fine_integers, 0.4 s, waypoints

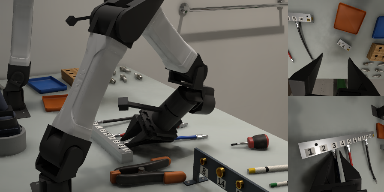R 276 -101 819, -41 50 -76, -6 82 57, 20. L 312 242 955, 0 2 -100, 4 100 2, 75. Camera -97 -1124 1278, 36 88 -30, 93 -37 2
27610,-10128,81871,2622,-26227,-8100,2007,31155,24204,95528,-567,-31390,-242,7500

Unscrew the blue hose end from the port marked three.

27604,-9753,82092,888,-28218,1818,2010,31163,24193,95528,-570,-31390,-242,7500
